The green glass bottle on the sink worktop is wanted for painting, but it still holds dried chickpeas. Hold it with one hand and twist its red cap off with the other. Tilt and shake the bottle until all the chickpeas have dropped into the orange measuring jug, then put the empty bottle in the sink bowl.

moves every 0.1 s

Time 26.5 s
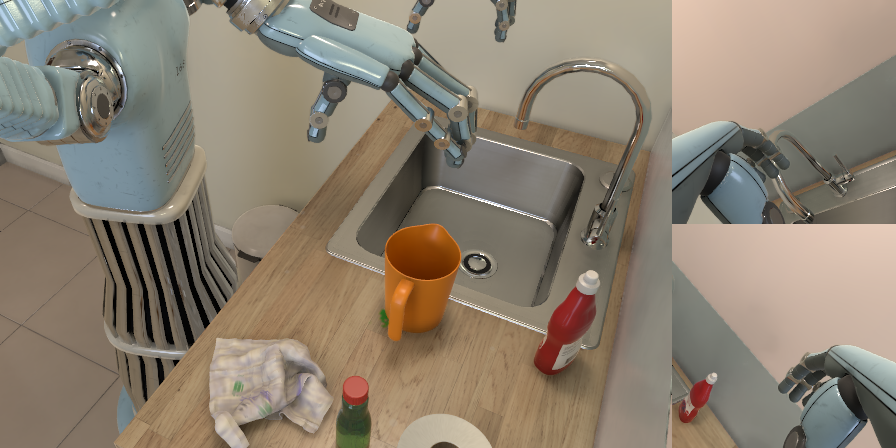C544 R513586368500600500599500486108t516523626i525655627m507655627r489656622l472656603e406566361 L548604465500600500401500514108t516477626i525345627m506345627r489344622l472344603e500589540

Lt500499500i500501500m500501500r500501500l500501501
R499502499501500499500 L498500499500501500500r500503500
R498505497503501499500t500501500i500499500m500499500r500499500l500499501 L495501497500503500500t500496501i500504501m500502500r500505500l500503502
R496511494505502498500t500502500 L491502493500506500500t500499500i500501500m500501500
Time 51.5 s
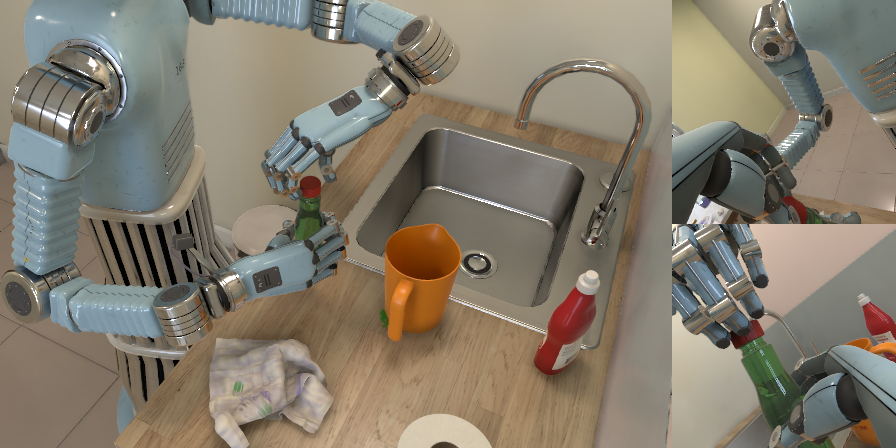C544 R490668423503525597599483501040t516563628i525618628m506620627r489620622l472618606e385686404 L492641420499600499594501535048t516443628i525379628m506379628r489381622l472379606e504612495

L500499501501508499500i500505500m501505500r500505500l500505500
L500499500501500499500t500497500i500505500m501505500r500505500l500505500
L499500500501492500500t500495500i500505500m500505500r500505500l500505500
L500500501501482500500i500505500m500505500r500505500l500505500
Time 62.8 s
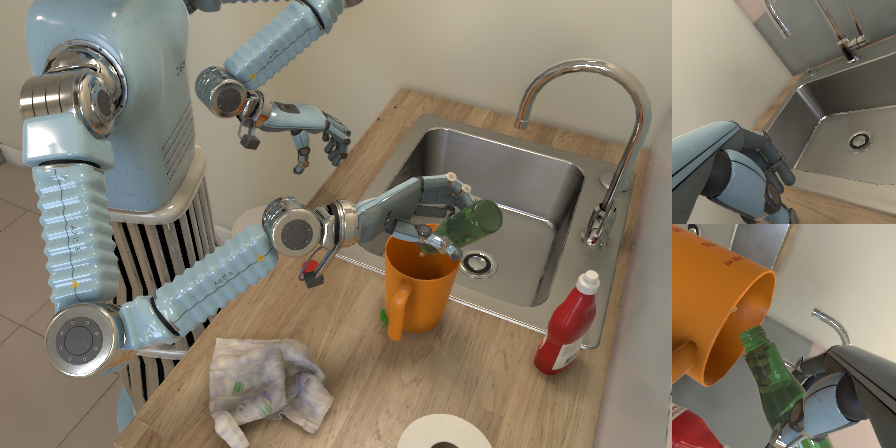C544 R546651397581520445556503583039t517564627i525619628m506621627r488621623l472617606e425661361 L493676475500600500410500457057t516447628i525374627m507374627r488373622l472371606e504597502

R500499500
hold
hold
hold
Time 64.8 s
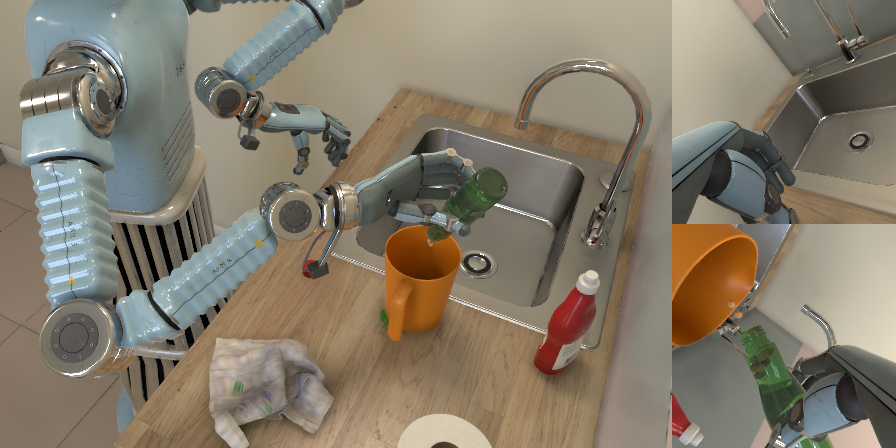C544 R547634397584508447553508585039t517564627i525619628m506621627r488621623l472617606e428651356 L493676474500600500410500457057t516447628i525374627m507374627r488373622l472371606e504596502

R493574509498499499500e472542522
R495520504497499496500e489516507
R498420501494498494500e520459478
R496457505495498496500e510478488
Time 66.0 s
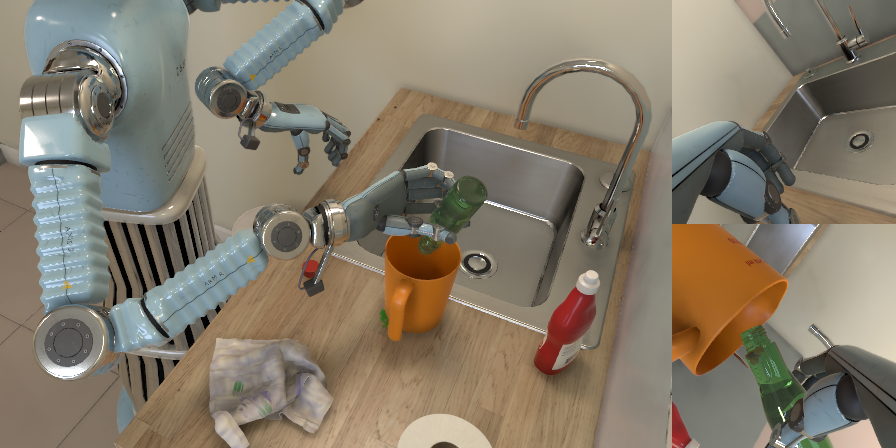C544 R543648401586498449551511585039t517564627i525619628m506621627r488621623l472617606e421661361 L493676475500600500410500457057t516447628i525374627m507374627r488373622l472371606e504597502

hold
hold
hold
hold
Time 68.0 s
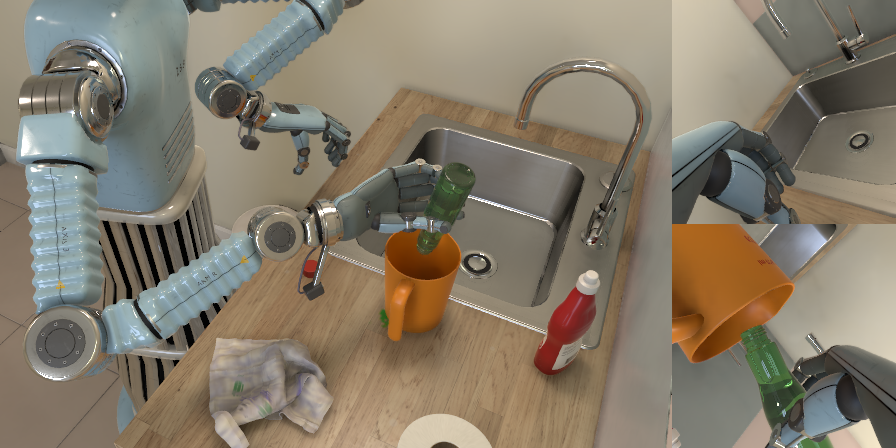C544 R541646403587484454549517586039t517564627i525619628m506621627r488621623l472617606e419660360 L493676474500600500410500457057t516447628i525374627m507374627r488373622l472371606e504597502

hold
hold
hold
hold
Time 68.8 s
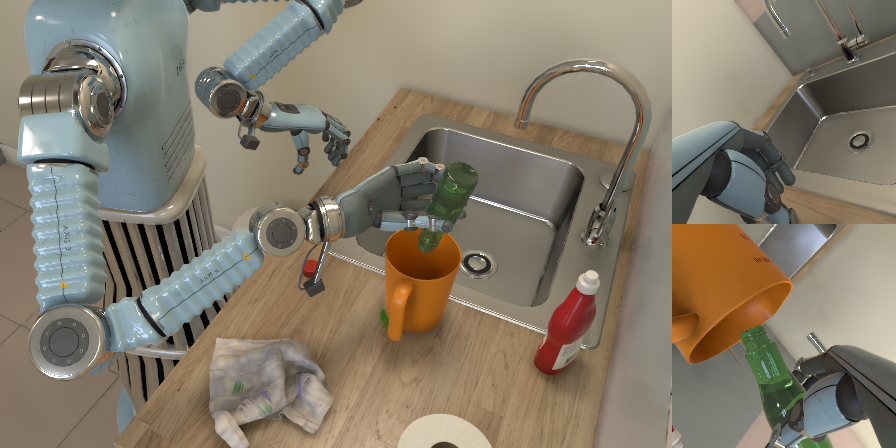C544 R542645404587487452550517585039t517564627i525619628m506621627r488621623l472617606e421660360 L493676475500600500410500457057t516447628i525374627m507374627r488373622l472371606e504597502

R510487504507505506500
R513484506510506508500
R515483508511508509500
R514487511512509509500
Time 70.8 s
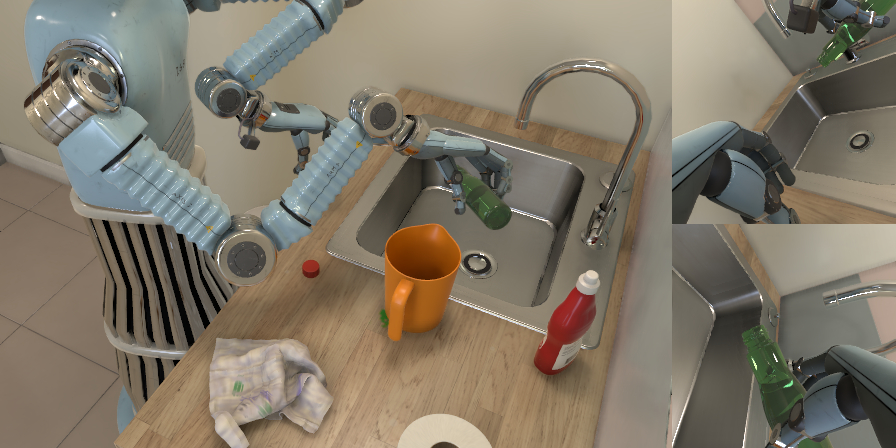C544 R560670439519585450589507546039t517564627i525619628m506621627r488621623l472617606e468667409 L493676475500600500410500457057t516447628i525374627m507374627r488373622l472371606e504597502

R508524519512509509500e511488501
R508531518512508509500e508492502
R508538517513508509500e506495502
R509544515511507508500e503497501
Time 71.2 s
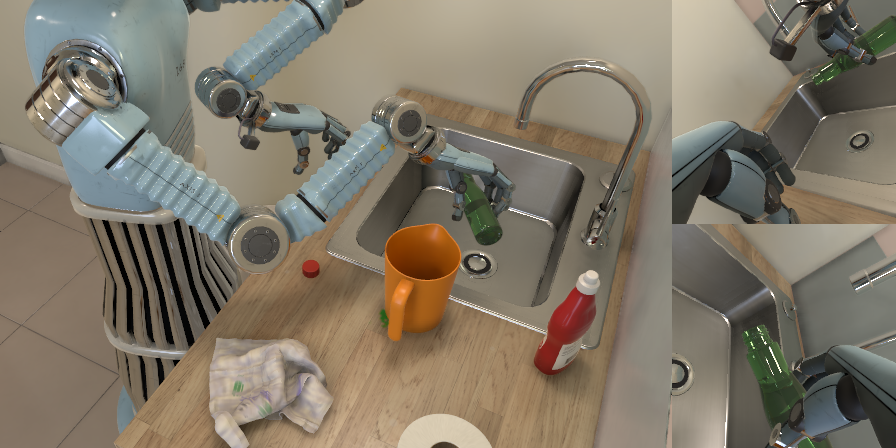C544 R563684448499594466593514535039t517564627i525619628m506621627r488621623l472617606e472663410 L493676475500600500410500457057t516447628i525374627m507374627r488373622l472371606e504597502

R508548511509506506500e501498500
R507550507507504504500e499499498
R506552503505503502500e497503502
R505552500503501501500
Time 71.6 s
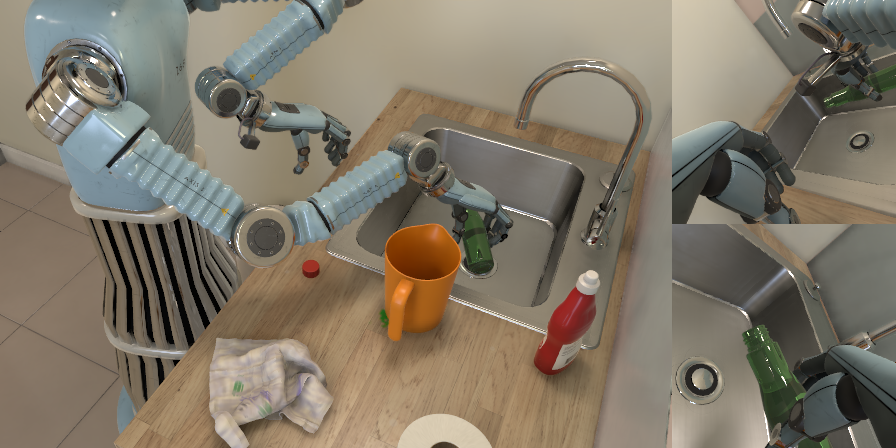C544 R566703452490596475594518530039t517564627i525619628m506621627r488621623l472617606e473662411 L493676475500600500410500457057t516447628i525374627m507374627r488373622l472371606e504597502

R504552500
R504551499501500499500
R504548498
R503541498
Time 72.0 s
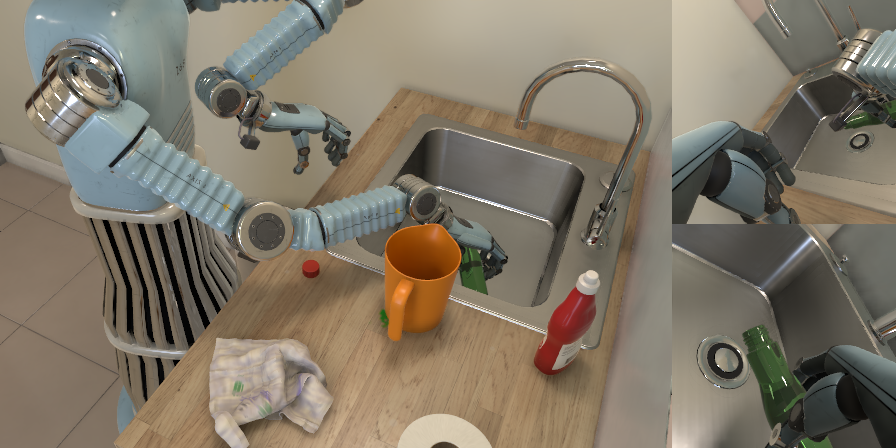C544 R568729451488597477594519529039t517564627i525619628m506621627r488621623l472617606e472664418 L493676475500600500410500457057t516447628i525374627m507374627r488373622l472371606e504597502

R502532498
R502522499
R501514500
R501507500
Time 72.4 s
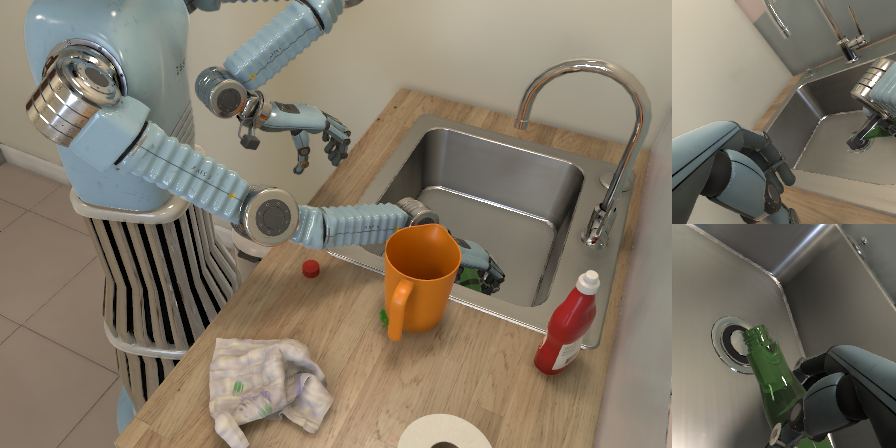C544 R569740451488597477594518530039t517564627i525619628m506621627r488621623l472617606e473663423 L493676475500600500410500457057t516447628i525374627m507374627r488373622l472371606e504597502

hold
hold
hold
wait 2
R499499499
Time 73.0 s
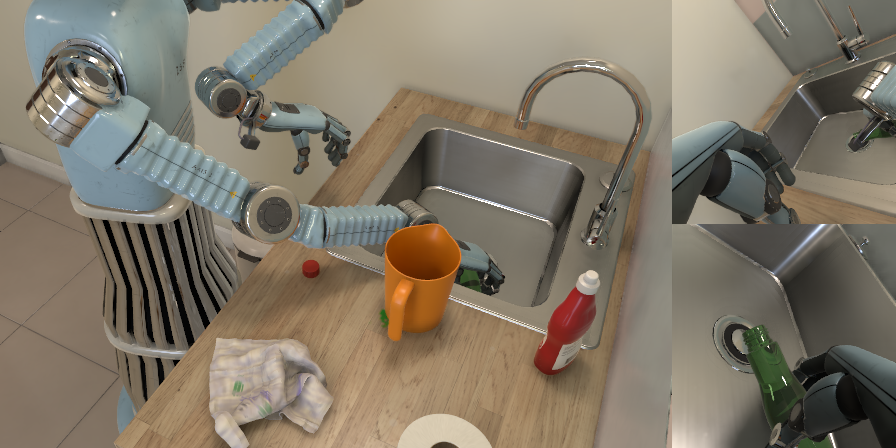C544 R569740451489597477594518530039t517564627i525619628m506621627r488621623l472617606e474663424 L493676475500600500410500457057t516447628i525374627m507374627r488373622l472371606e504597502

hold
hold
hold
hold
R500501500
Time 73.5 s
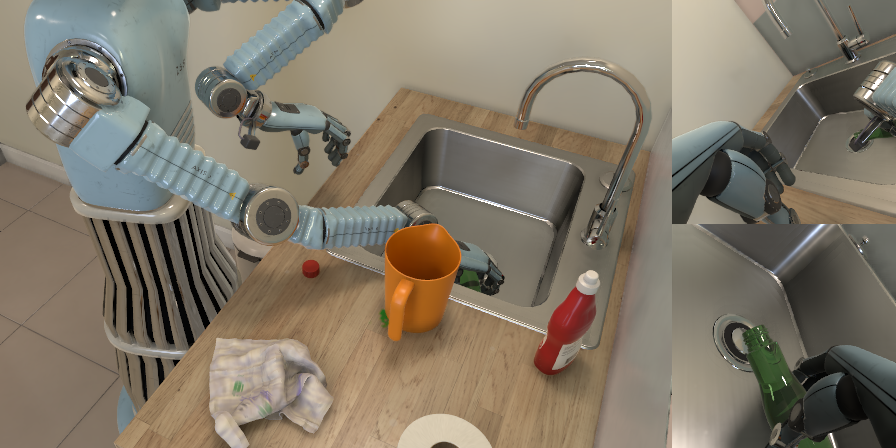C544 R569740451489597477594518530039t517564627i525619628m506621627r488621623l472617606e473663424 L493676475500600500410500457057t516447628i525374627m507374627r488373622l472371606e504597502

R500504500
R500505500
R500505500
R499505500
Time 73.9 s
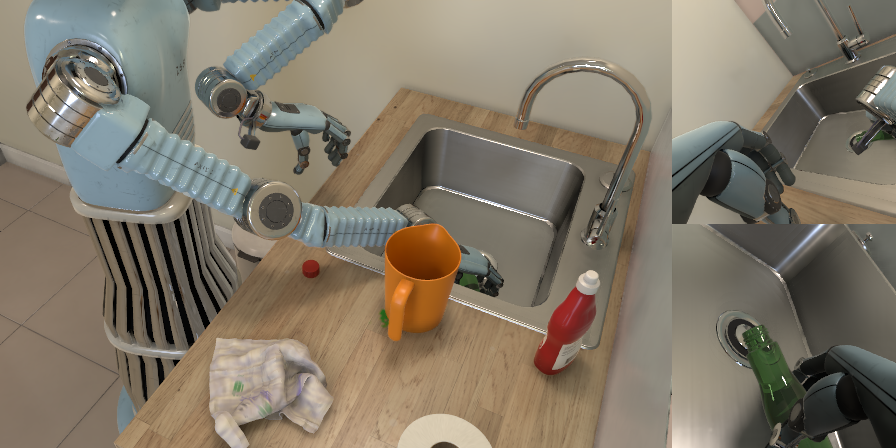C544 R569743450489597477594518530039t517564627i525619628m506621627r488621623l472617606e474662426 L493676475500600500410500457057t516447628i525374627m507374627r488373622l472371606e504597502

R500505500
R500504501
R500499500
hold
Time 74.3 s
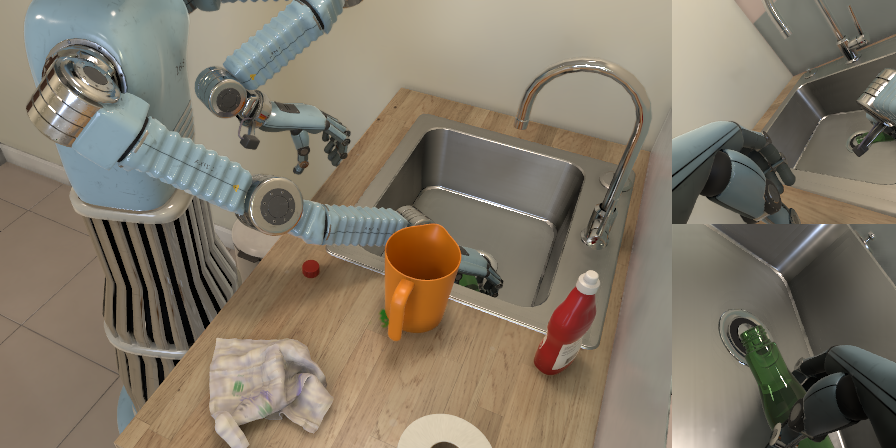C544 R569744451489597477594518530039t517564627i525619628m506621627r488621623l472617606e475661427 L493676475500600500410500457057t516447628i525374627m507374627r488373622l472371606e504597502

hold
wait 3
Rr500497499l500499500
R500500500t500506499i499495499m500495499r500499500
Rt500499500i500501500m500500501r500501500l500501500
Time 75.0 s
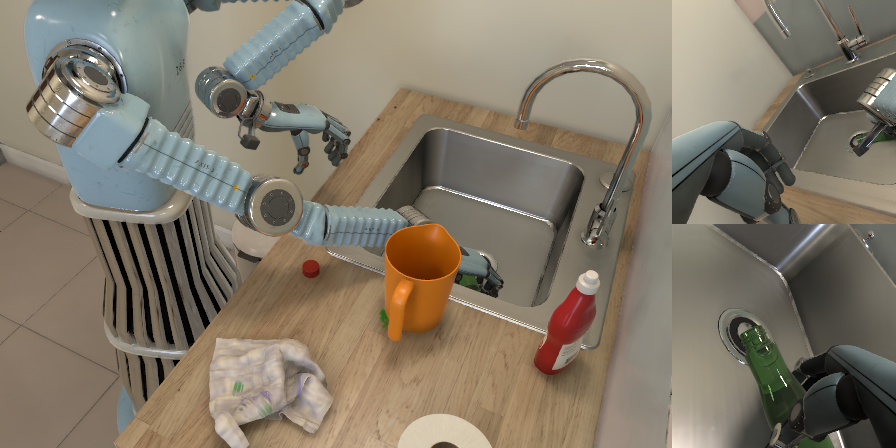C544 R569744451489597477594518530039t517564627i525619628m506621627r488621623l472617606e475661427 L493676475500600500410500457057t516447628i525374627m507374627r488373622l472371606e504597502

Rt500498500i500502500m500502500r500502500l500503500
Rt500496501i500504500m500504500r500504500l500505500
Rt500486501i500511500m500511500r500508500l500513500
Rt499484500i500513499m500511499r500510500
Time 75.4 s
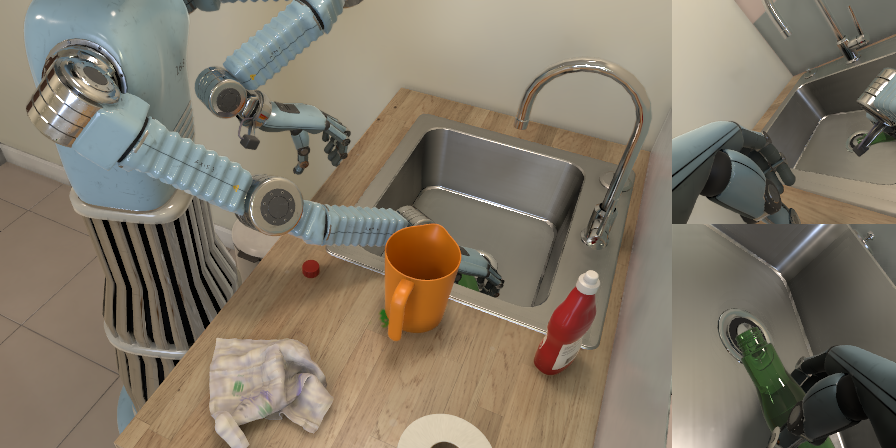C544 R569744451489597477594517530047t517560628i525622628m506625628r488625623l472621606e475661427 L493676475500600500410500457057t516447628i525374627m507374627r488373622l472371606e504597502

R499501500t499489500i500512499m500504500r501504500
Ri500509499m500499500r501502500l500506500
R499498500t500494499i500513499m500503500r500505500l500509500
R499492500i500512499
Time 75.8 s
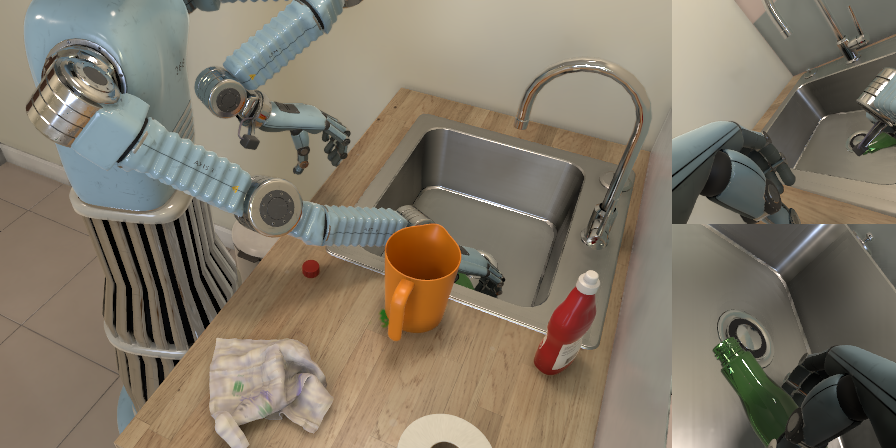C544 R569743451489597478594517530074t516545628i525638627m506633628r489634623l472636606e474662426 L493676475500600500410500457057t516447628i525374627m507374627r488373622l472371606e504597502

R500481500i500506499
R499470501i500495501
R498460501i500493501
R497455503i500494501
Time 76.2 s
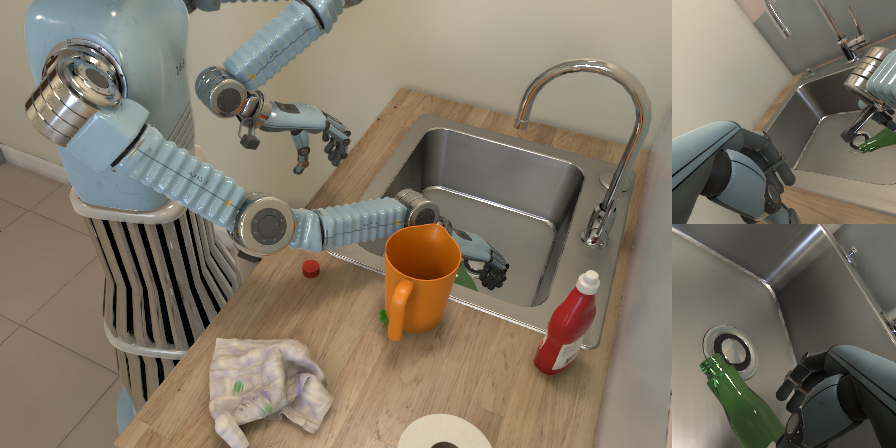C544 R569731451489597477594517530079t516542627i525639627m506636627r488637623l472640606e472665419 L493676475500600500410500457057t516447628i525374627m507374627r488373622l472371606e504597502

R496452505
R495451507
R494451508e506491490
R493451510e511484487
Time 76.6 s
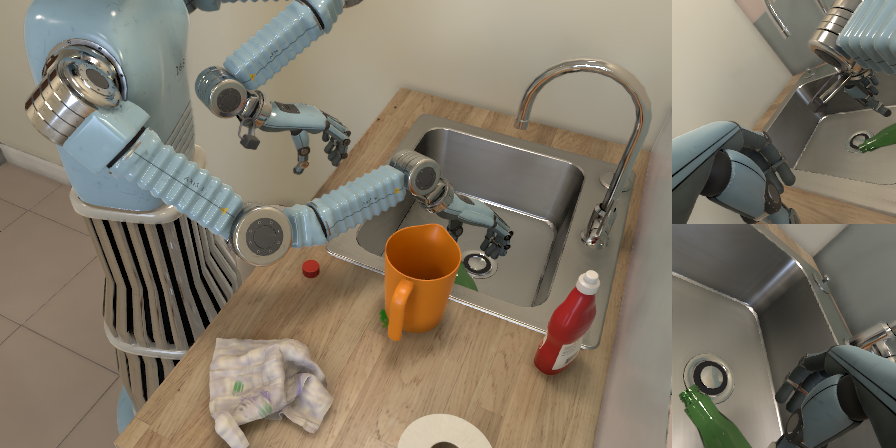C544 R567710454490597477594517530078t516542627i525637627m506636627r488637623l472640606e472663413 L493676475500600500410500457057t516447628i525374627m507374627r488373622l472371606e504597502

R494455509e512484490
R494460508e510487496
R495469507e508490499
R497478505
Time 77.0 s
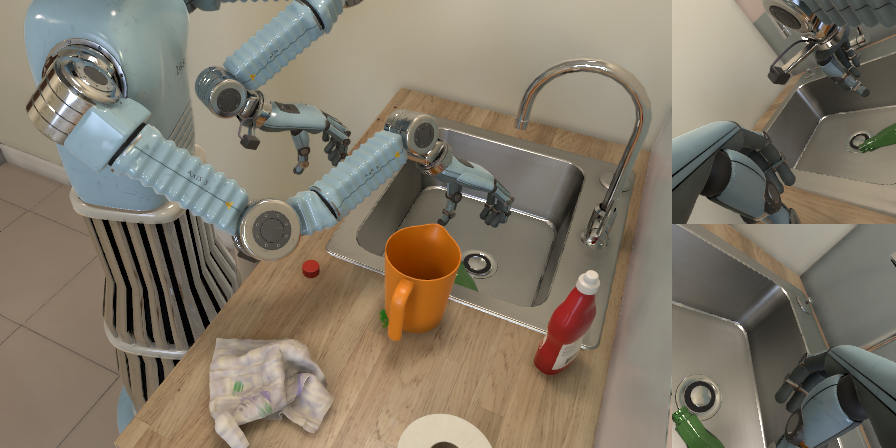C544 R564693457490597477594517530078t516542627i525637627m506636627r488637623l472640606e476658410 L493676475500600500410500457057t516447628i525374627m507374627r488373622l472371606e504597502

R498488503
R499495501
hold
hold
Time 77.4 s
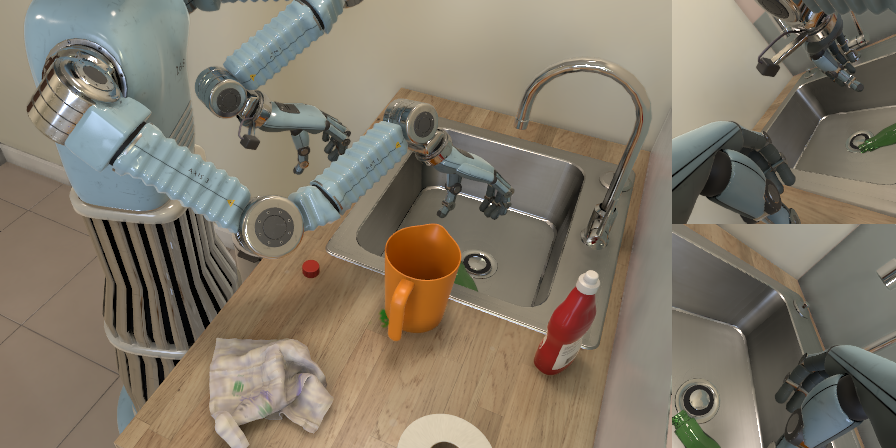C544 R563690458489597477594517530078t516542627i525637627m506636627r488637623l472640606e476657410 L493676475500600500410500457057t516447628i525374627m507374627r488373622l472371606e504597502

hold
hold
hold
hold
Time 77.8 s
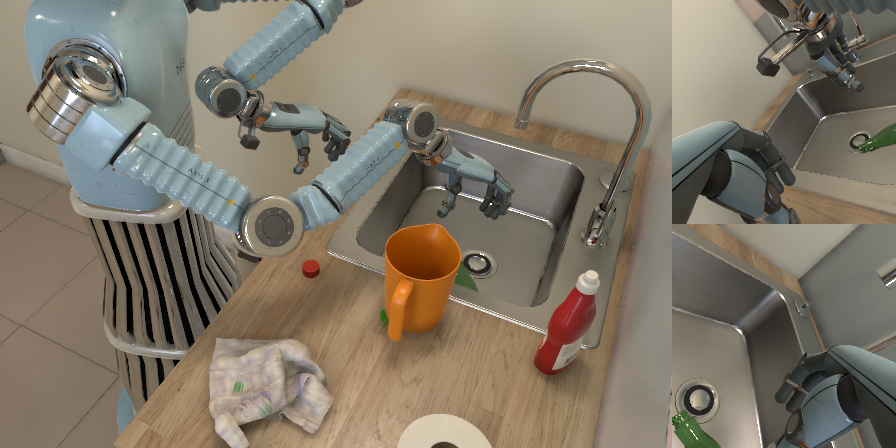C544 R563690458489597477594518530078t516542627i525637627m506636627r488637623l472640606e477657410 L493676475500600500410500457057t516447628i525374627m507374627r488373622l472371606e504597502

hold
hold
hold
hold
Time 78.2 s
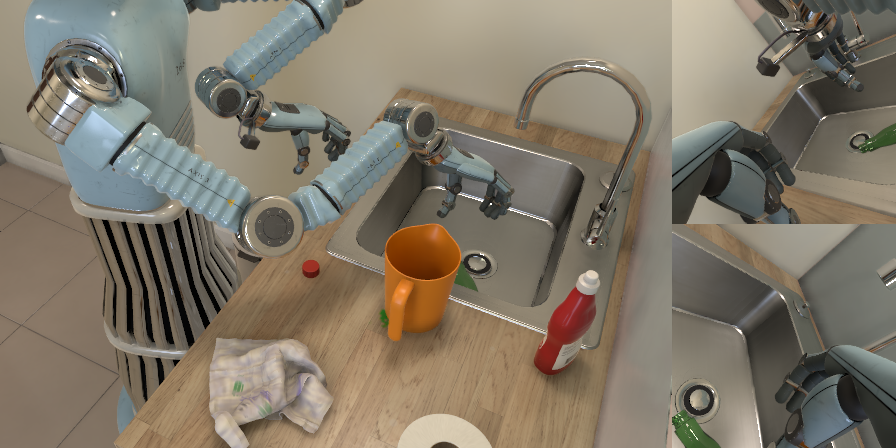C544 R563690458489597477594518530078t516542627i525637627m506636627r488637623l472640606e477657410 L493676475500600500410500457057t516447628i525374627m507374627r488373622l472371606e504597502

done
